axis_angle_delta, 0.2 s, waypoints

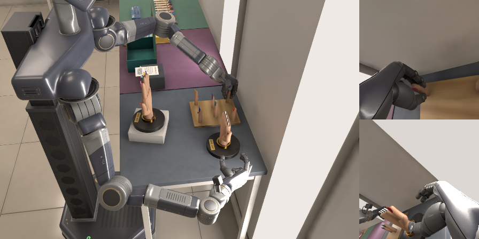R 578 -234 120, -3 100 -6, 100 3 0, 55, tips 15 12 124, 24 82 126, 6 82 125, -10 41 66, -21 39 60. L 624 201 52, 0 3 -100, -87 -49 -1, 8, tips 15 -34 124, 25 -56 126, 6 -57 125, -10 -40 63, -21 -39 57. Base. Camera 370 -1003 1046, 2 73 -69, 100 -2 0

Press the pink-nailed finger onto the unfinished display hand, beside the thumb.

right position: 0.0 0.0 0.0; gripper: 5.5; thumb: 0.0 0.0 0.0; index: 0.1 0.0 0.0; middle: 0.0 0.0 0.0; ring: 0.0 0.0 -0.1; little: 0.0 0.0 -0.1
left position: 0.0 0.0 1.2; rotation: -0.31 0.85 0.43 0.1; gripper: 0.0; thumb: 0.3 -2.3 -0.8; index: -0.3 1.2 -0.4; middle: -0.1 1.1 -0.5; ring: 0.0 0.0 -0.2; little: 0.1 0.0 -0.2
base: 0.0 0.0 0.0
